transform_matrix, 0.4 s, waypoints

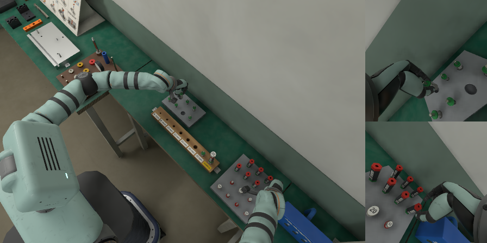R 601 -403 902, 0 0 -100, 100 0 0, 19, tips 13 17 104, 13 61 105, 5 37 63. L 676 140 868, 0 0 -100, -100 1 0, 4, tips 13 -27 104, 14 -50 105, 5 -37 55. Base. Camera 245 -326 1836, 31 33 -89, 72 -69 0
right matrix: 0.000 1.000 -0.002 0.601 1.000 0.000 0.001 -0.403 0.001 -0.002 -1.000 0.902; gripper: 0.019; thumb: 0.013 0.017 0.104; index: 0.013 0.061 0.105; middle: 0.005 0.037 0.063
left matrix: -0.007 -1.000 0.004 0.676 -1.000 0.007 -0.001 0.140 0.001 -0.004 -1.000 0.868; gripper: 0.004; thumb: 0.013 -0.027 0.104; index: 0.014 -0.050 0.105; middle: 0.005 -0.037 0.055
base: 0.000 0.000 0.000

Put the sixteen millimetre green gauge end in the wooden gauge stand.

right matrix: 0.000 1.000 -0.002 0.600 1.000 0.000 0.001 -0.403 0.001 -0.002 -1.000 0.902; index: 0.013 0.062 0.105; middle: 0.006 0.037 0.063
left matrix: -0.008 -1.000 0.001 0.631 -1.000 0.008 0.000 0.060 0.000 -0.001 -1.000 0.890; gripper: 0.000; thumb: 0.014 -0.036 0.101; index: 0.015 -0.040 0.102; middle: 0.005 -0.038 0.053
